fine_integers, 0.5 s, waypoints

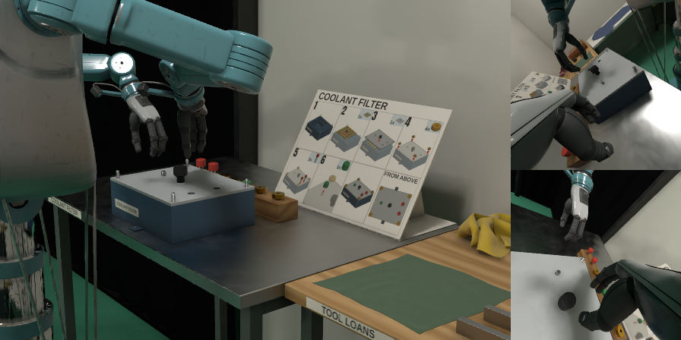R 421 -12 167, 0 0 -100, 78 62 0, 46, tips 15 16 124, 24 77 125, 7 78 125. L 439 228 123, 0 0 -100, -16 99 0, 50, tips 15 -14 124, 22 -79 125, 4 -79 125. Base. Camera -445 -1349 511, 60 76 -24, 79 -62 0
42130,-1177,16693,13693,28259,-11,4637,1539,1596,12370,2412,7706,12510,652,7761,12489,43866,22818,12276,2564,-31297,10,4969,1472,-1433,12429,2153,-7910,12532,408,-7894,12523,0,0,0

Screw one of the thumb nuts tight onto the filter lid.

52378,-8823,15762,11085,29379,-14,4678,1553,1591,12371,2358,7737,12505,629,7785,12492,43886,22820,12289,2565,-31298,7,5097,1482,-1454,12429,2157,-7904,12535,394,-7944,12553,0,-1,0
